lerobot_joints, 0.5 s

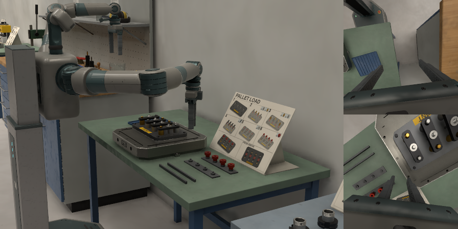R joints 102 68 -99 106 -85 91 -102, 547 -439 144, -1 1 -100, 64 77 0, 43. L joints -22 132 29 89 128 -91 18, 540 468 394, 0 0 -100, 0 100 0, 128. Torso joints 625. Base. Camera -513 -2217 703, 46 86 -24, 88 -47 0
{"right_j1.pos": 101.9, "right_j2.pos": 67.5, "right_j3.pos": -98.6, "right_j4.pos": 106.1, "right_j5.pos": -84.5, "right_j6.pos": 91.0, "right_j7.pos": -102.0, "right_grip.pos": 34, "left_j1.pos": -22.0, "left_j2.pos": 132.0, "left_j3.pos": 29.1, "left_j4.pos": 88.6, "left_j5.pos": 128.4, "left_j6.pos": -91.1, "left_j7.pos": 17.9, "left_grip.pos": 100, "t1.pos": 625.3, "forward.pos": 0.0, "left.pos": 0.0, "turn_left.pos": 0.0}

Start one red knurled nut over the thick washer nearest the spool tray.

{"right_j1.pos": 95.8, "right_j2.pos": 69.3, "right_j3.pos": -102.1, "right_j4.pos": 92.2, "right_j5.pos": -88.5, "right_j6.pos": 83.2, "right_j7.pos": -127.4, "right_grip.pos": 34, "left_j1.pos": -22.0, "left_j2.pos": 132.1, "left_j3.pos": 29.1, "left_j4.pos": 88.5, "left_j5.pos": 128.4, "left_j6.pos": -91.2, "left_j7.pos": 17.9, "left_grip.pos": 100, "t1.pos": 624.5, "forward.pos": 0.0, "left.pos": 0.0, "turn_left.pos": 0.0}
